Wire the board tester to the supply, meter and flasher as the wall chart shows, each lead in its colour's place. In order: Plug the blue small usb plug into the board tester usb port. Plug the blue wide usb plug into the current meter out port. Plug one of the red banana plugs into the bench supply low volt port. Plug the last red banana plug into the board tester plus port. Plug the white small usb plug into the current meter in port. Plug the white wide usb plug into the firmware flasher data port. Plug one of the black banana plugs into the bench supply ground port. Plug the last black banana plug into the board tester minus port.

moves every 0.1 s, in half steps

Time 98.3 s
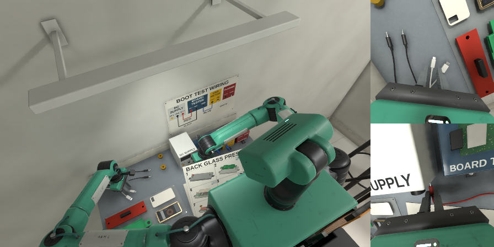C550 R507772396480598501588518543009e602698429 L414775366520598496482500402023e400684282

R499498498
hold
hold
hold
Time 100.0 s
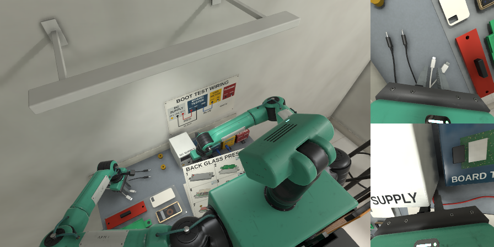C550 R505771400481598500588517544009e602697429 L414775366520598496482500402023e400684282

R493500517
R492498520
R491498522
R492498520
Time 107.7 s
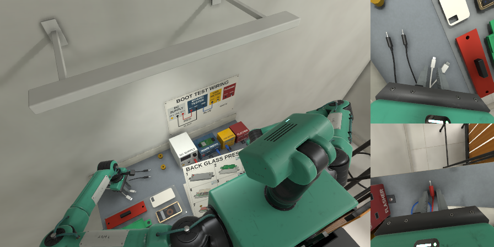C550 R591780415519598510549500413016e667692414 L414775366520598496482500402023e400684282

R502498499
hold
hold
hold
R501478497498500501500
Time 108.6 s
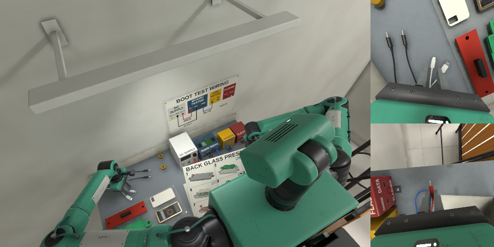C550 R585768414524597502553489416009e663689417 L414775366520598496482500402023e400684282

R429448495478464491500e419488547
R435456495480454496500
R441462495481448500500
R447470493485446505500
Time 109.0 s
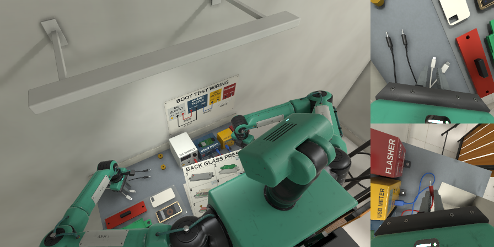C550 R571759413527596496577476441009e649687425 L414775366520598496482500402023e400684282

R449472492485444507500
R451476493486444509500
R451478491487444511500
R449480488487444513500e462488513
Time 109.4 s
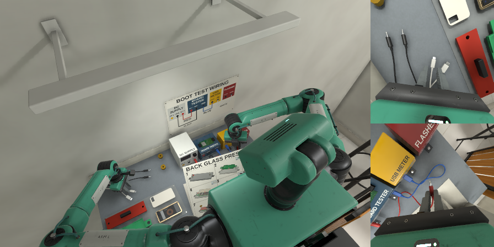C550 R560754412522598497596478480009e640686428 L414775366520598496482500402023e400684282

R446482483487444513500
R442492478490444514500
R436502473492446515500
R426518470497450516500
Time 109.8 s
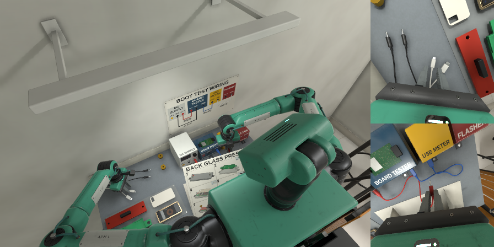C550 R547754407513599497597487521009e631685431 L414775366520598496482500402023e400684282

R418534471501454516500
R412554471513466519500
R409564474522480520500
R419558479524488521500e430538492
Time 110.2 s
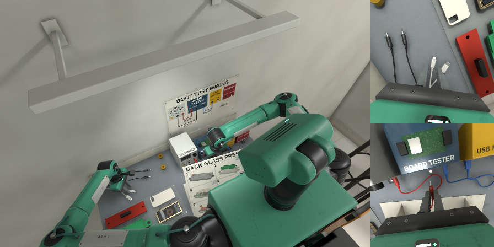C550 R528765402501600509591495541009e615693431 L414775366520598496482500402023e400684282

R437544488522492522500e451528491
R462528500515494518500
R484514508508498510500
R494504508504500505500
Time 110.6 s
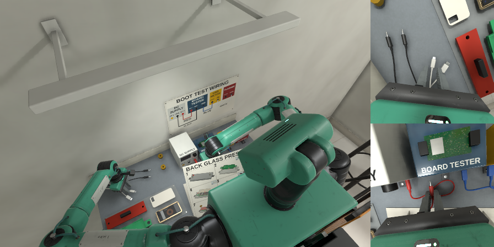C550 R520770402491598518590500544009e608697430 L414775366520598496482500402023e400684282

R497502505
hold
hold
R503498501
hold
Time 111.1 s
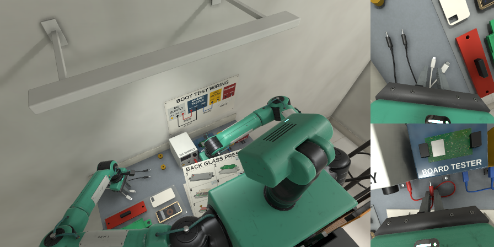C550 R520771402490598518590501544009e608697430 L414775366520598496482500402023e400684282

hold
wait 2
R502500499
R501502502501500497500
R499502504
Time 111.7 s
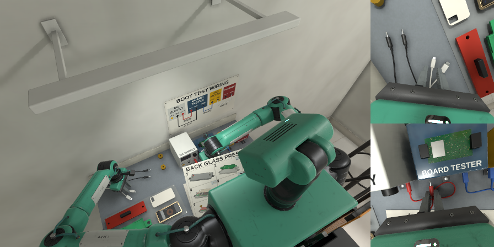C550 R519771403491598519590499544009e608697430 L414775366520598496482500402023e400684282

R498500507
R499498509
R499498509
R497498510
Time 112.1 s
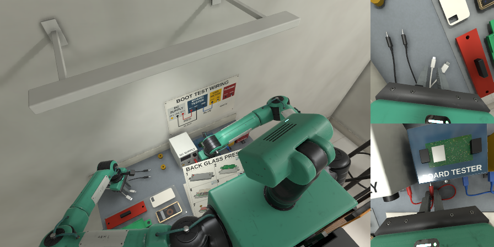C550 R519771405491598519590499544009e607697430 L414775366520598496482500402023e400684282

R497498510
R496498512
R494500515
R494500515
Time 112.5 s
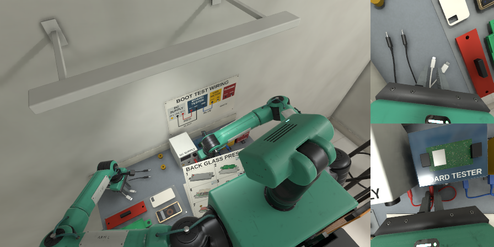C550 R518771406492598518590499544009e607697430 L414775366520598496482500402023e400684282

R492500515
R492498520
R491498522
R492498520501500502500
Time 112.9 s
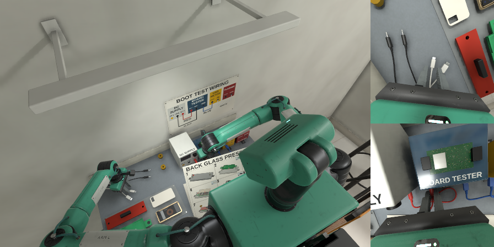C550 R517771407493598517590499544009e607697430 L414775366520598496482500402023e400684282

R491498524
R502500499503500501500
hold
hold
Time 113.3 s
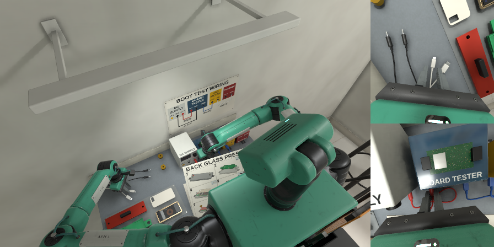C550 R517771407493598518590499544009e607697430 L414775366521598496482500402023e400684283

hold
hold
R502498499
R501498497
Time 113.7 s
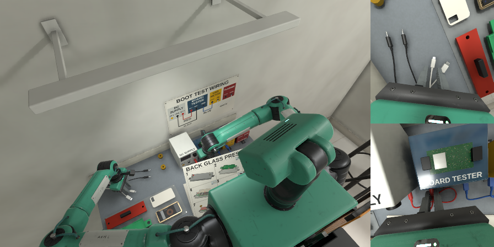C550 R517771407493598518590499544009e607697430 L414775366520598496482500402023e400684282

R503498497
hold
hold
L504500499
L507502496
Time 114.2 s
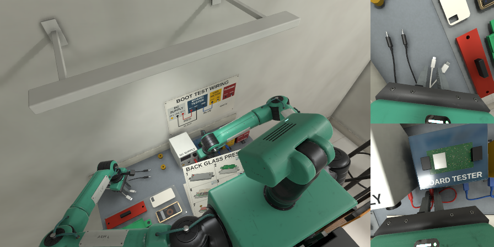C550 R517771407492598518590499544009e607697430 L414775366520598496482500402023e400684282

L509504495
L507504496501500502500
L506506498
R503498497 L506506498
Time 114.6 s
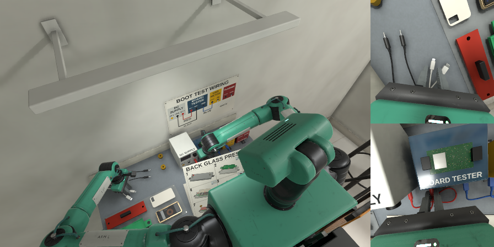C550 R517771407492598518590499544009e607697430 L415777365520598496482500402023e400685282

L506506498
L506508498
L506508498
L506508498
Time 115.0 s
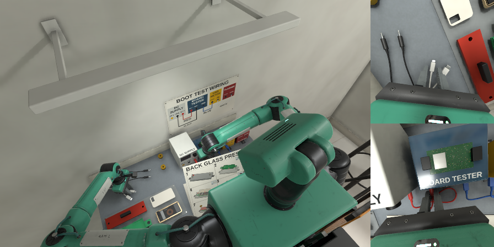C550 R517771407492598518590499544009e607697430 L416779365520598496482500402023e400686283

L504508499
L501508497
L499508498
L499506498
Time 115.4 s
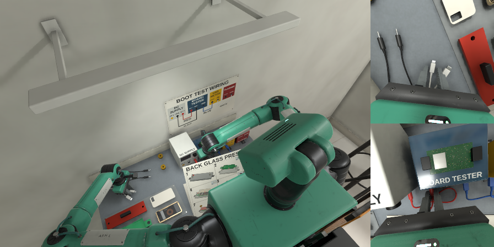C550 R517771407492598518590499544009e607697430 L416781365520598496482500402023e400687283

L499506498
L499508498
R502498499 L502498499
hold
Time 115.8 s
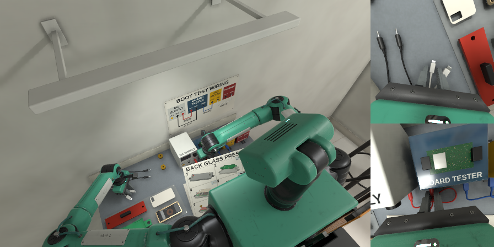C550 R517771407492598518590499545009e607697430 L416781365520598496482500402023e400687283

hold
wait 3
L502494499
L502490499500500500489
L502490499
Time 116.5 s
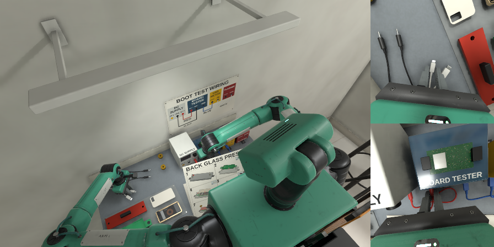C550 R517771407493598518590499544009e607697430 L415780365520598496482500402012e400687283

hold
hold
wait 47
L504504499
L504512499
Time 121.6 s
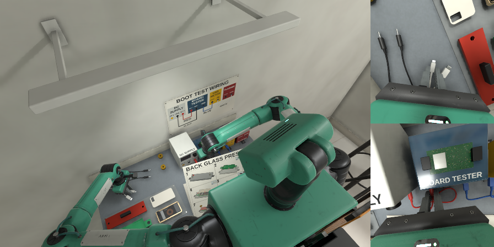C550 R517771407493598518590499544009e607697430 L416781365520598496482500402012e400687283

hold
L502504499500500500494
L502504499500500500488
hold
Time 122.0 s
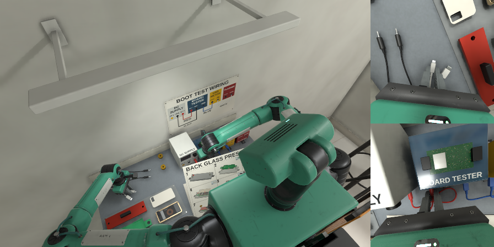C550 R517771407492598518590499544009e607697430 L416781365520598496482500402011e400687283

L502504499
hold
L502500499
L502498499
L502496499
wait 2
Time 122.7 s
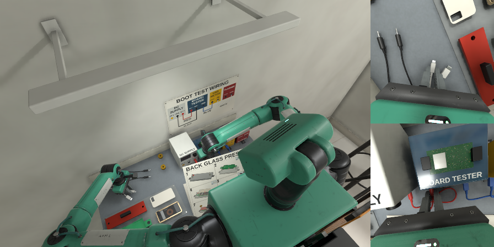C550 R517771407493598518590499544009e607697430 L415781365520598496482500402011e400687283

R502498499501500502513 L502474499
R502496499 L504450499
R503478497 L508424499500496500500
R509458495 L515406501500490500500
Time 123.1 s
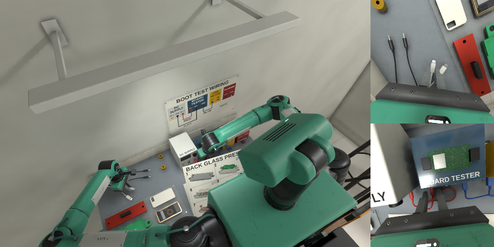C550 R517768407492598518590499544022e607696430 L416770365520598497484500401011e400684280

R521440499 L520386502500486500500
R537430509500502500500 L524376502500482500500
R563424525500506500500 L526372502500480500500e497464486
R585424539500506500500 L526372502499478498500e497460492
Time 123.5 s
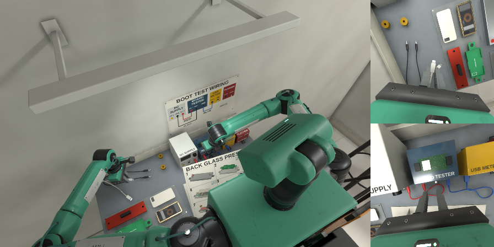C550 R527754410492598518591499542022e616689432 L421744366520598500498501400011e399676275

R605436547503508501500e615450497 L527372504499476498500
R615452552503510501500e626454485 L528374503500474500500
R618468555503512501500 L534380506500472500500
R620480556503514501500 L546390512499470498500
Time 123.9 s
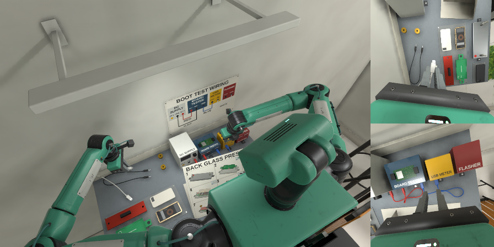C550 R551745421492597521594500535022e642679428 L427719367520598504517501402011e399669273

R622490556503514501500 L567416524497468499500
R623492557503514501503 L586440534498466501500
R623494557502514499500e611480435 L599470542500464500500
R623492557503514501500e606474428 L604492545502462499500
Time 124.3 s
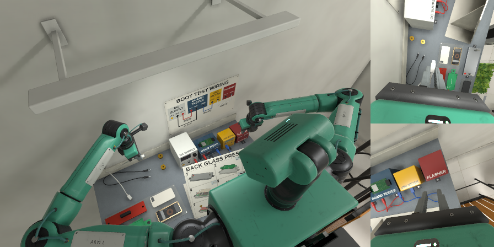C550 R576743434494597523597500526025e669676415 L445708375518598508542500409011e398666283

R622488556504512501500e596478423 L602504546501460497500
R620484554504510501500e584480423 L601504544501460497500
R608482550502508499500 L599504542502460499500
R593480542500506500500 L597506543500458500500
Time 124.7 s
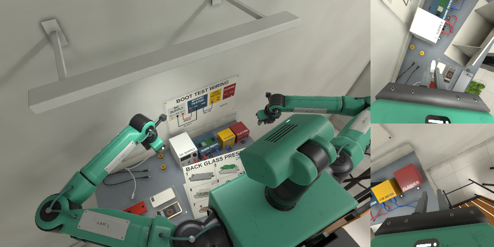C550 R600740445495597525598501519025e688671399 L466709384515598513566500425011e401665301

R572480532502504499500 L595504544500458500500e525488597
R549486521 L594504542502458499500e534488600
R525492511 L594504542502458499500e541490602
R507496502 L596506541501458497500e547494602
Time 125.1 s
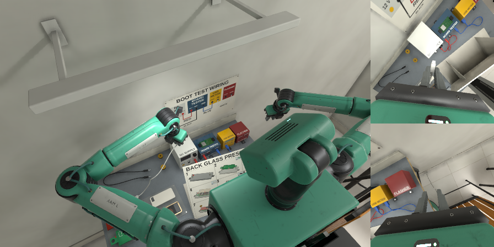C550 R609738449495596526598500518025e693670391 L486711394510598517586500449011e408663322

L594508542501458497500e556494602
L594512542502458499500e564494601
L594516542500458500500e572498600
L593522544500460500500e576504594
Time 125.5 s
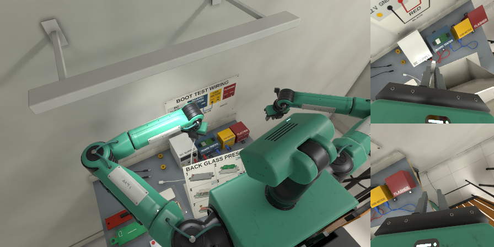C550 R609738449495596526598500518025e694670391 L507714403504598519597500477011e421661344

L591530545502462499500e580510587
R499498496 L591538545502462499500e587514582
L592542547502464499500
L590546548502466499500
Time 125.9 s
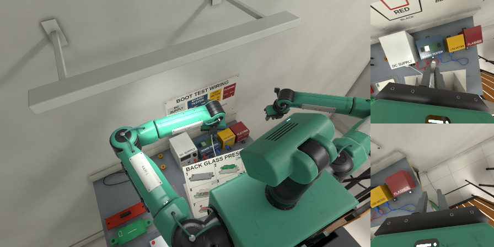C550 R609738449495596526598500518025e694670391 L527722413499598520600501504011e440664362

L590556541502468499500
L587568534502470499500
L582580523502474499500
L577592514501476497500
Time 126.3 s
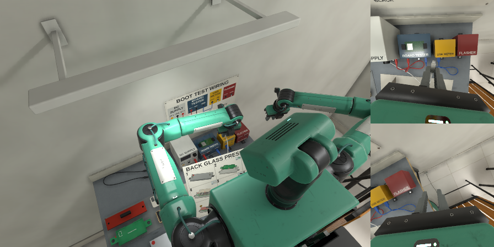C550 R610738449495596526598500518025e693670391 L545738420494598520597501525011e460672373

L571602503501476497500
L566606496500478500500
L560604497500482500500
L554596498502484499500
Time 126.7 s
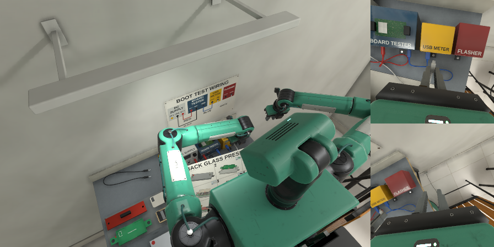C550 R610738449495596526598500518025e693670391 L559760421491598519592501539011e477686376

L539580504502488499500
L525562511502492499500
L506536519
L494516521
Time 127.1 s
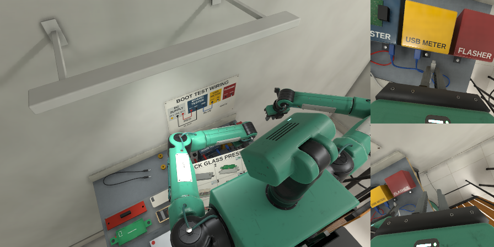C550 R609738449495596526598500518025e693670391 L564771424490598519590500544011e486694376

L489504517
L491502510
L493500504
L497498503
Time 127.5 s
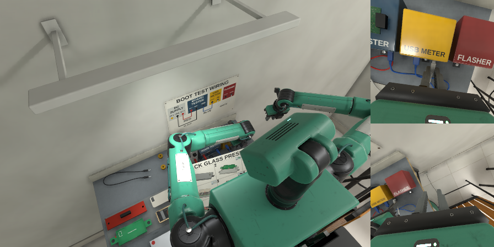C550 R609738449495596526598500518025e693670391 L562772426491598519590500543011e486694376

L498498501500498500500
hold
hold
L497498499
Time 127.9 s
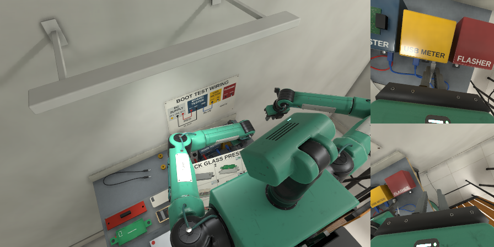C550 R609738449495596526598500518025e693670391 L562772426491598519590500544011e486694376

hold
hold
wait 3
R497496497 L498498494
hold
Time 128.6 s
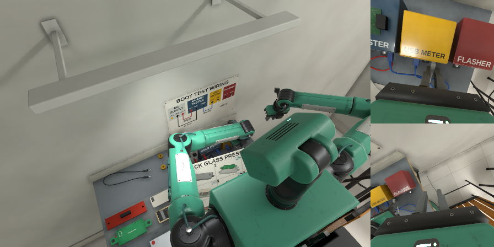C550 R609738449495596526598500518025e693670391 L562772426491598519590500544011e486694376

L497498497
hold
R499498496
hold
L499498496500502500500
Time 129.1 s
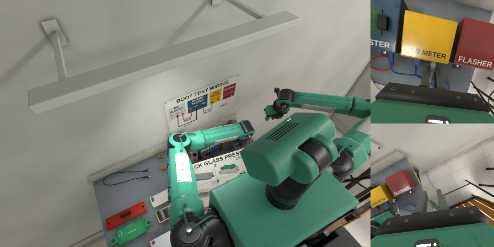C550 R609738449495596526598500518025e693670392 L562772426491598519590500544011e486694376

L497500497
L496500499
L497498503
L496498506
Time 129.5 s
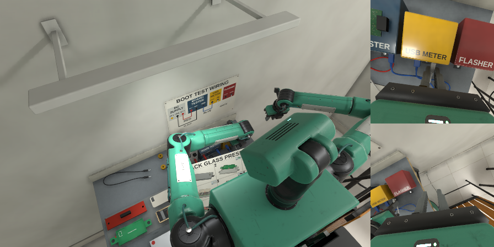C550 R609738449495596526598500518025e693670392 L561772427491598519590500544011e486695376

L494498508
L492498509
L491498511
L490500514
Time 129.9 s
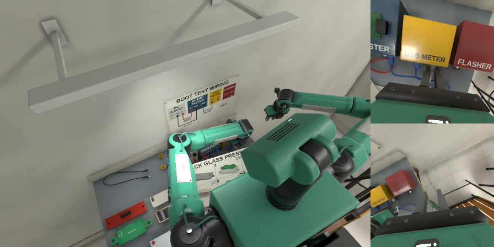C550 R609738448495596526598500518025e693670392 L561772428491598518590500543011e486694376

L489500517
L487500519
L486500520502500499500
L484500522
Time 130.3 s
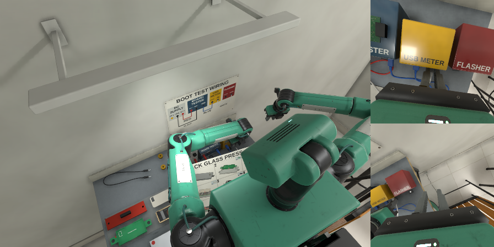C550 R609738448495596526598500518025e693670392 L560772429492598516590500543011e486695376

L497500499500500500500
hold
hold
L498500501
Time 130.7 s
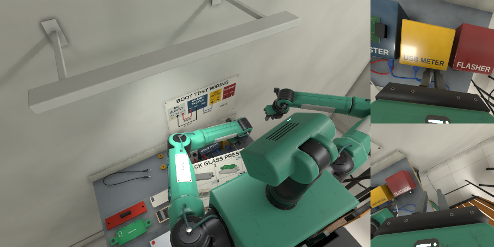C550 R609738449495597526598500518025e693670392 L560772429492598516590500543011e486695376

hold
L498500501
L499500498
hold
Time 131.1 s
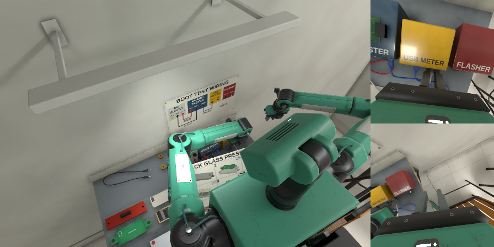C550 R609738449495596526598500518025e693670392 L560772429492598516590501543011e486695376

hold
hold
L499498498
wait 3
L499498498500500500512
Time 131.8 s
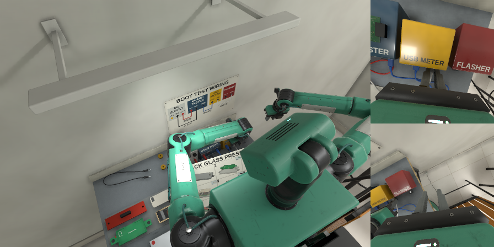C550 R609738449495596526598500518025e693670392 L560772429492598516590501543012e486695376

hold
hold
hold
R493500492 L500490494
R476504481497496499500 L501472491
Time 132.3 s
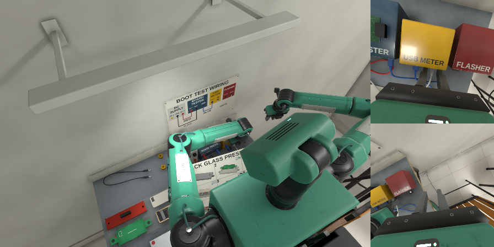C550 R609738448495596526598500518025e693670392 L561772429492598516590501543023e486694376

R456512464496492499500 L495454487502502499500
R436518450495486497500 L478442478502506499500
R423524440492480496500 L453440467500512500500
R412526433489474498500 L428440455498518501500
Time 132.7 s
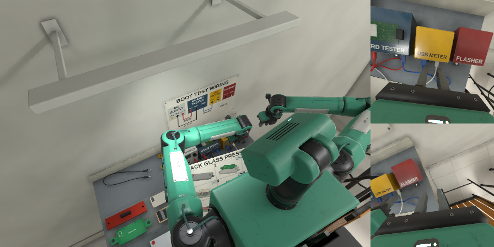C550 R597742439494598521596500527025e687672400 L556761425493598517592500539023e477688376

R408528428486470496497e433516565 L414446445498524501500
R412526428485466492500e426514567 L409448442498528501500
R417524431484462491500e417516566 L409450442498532501500
R421524434484460491500e411518562 L411454444498534501500
